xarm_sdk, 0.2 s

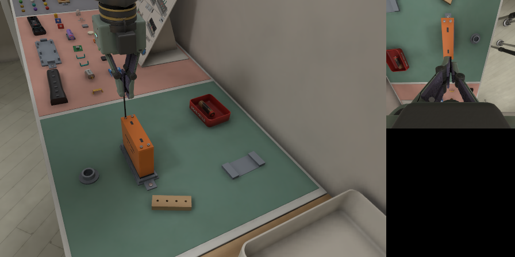R 642 48 193, 0 0 -100, -100 1 0, 2. Base. Camera 499 -463 551, 40 63 -66, 88 -47 9
arm.set_servo_cartesian([641.8, 48.0, 192.9, 179.8, -0.2, -90.7])
arm.set_gripper_position(12)
base.move(0.0, 0.0, 0.0)

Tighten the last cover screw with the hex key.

arm.set_servo_cartesian([640.6, 47.7, 191.9, 179.8, -0.2, -102.6])
arm.set_gripper_position(0)
base.move(-0.2, 0.0, 0.0)
